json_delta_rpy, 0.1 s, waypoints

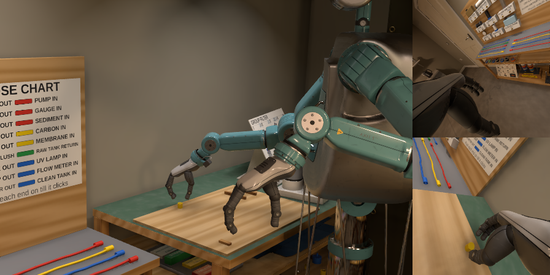R 566 -286 56, 0 0 -100, 100 0 0, 33, tips 15 23 125, 24 70 125, 6 71 125. L 248 500 277, 0 0 -100, -87 -50 0, 77, tips 15 -1 124, 24 -93 126, 7 -93 126. Base. Camera 182 1500 658, 16 -96 -21, -98 -17 3

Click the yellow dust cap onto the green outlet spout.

{"right": {"position": {"x": -0.1, "y": 0.2, "z": -29.2}, "rotation": {"roll": 0.0, "pitch": 0.0, "yaw": 0.5}, "grip": 0.36, "thumb": {"thumb_x": 0.1, "thumb_y": 0.0, "thumb_z": 0.0}, "middle": {"middle_x": 0.0, "middle_y": 0.7, "middle_z": -0.5}}, "left": {"position": {"x": 0.1, "y": 0.0, "z": 0.0}, "rotation": {"roll": -0.1, "pitch": 0.0, "yaw": 0.5}, "thumb": {"thumb_x": 0.0, "thumb_y": -0.1, "thumb_z": 0.0}, "index": {"index_x": 0.0, "index_y": -0.8, "index_z": -0.1}, "middle": {"middle_x": 0.0, "middle_y": 0.1, "middle_z": 0.0}}, "base": {"forward": 0.2, "left": 0.3, "turn_left": 0.0}}
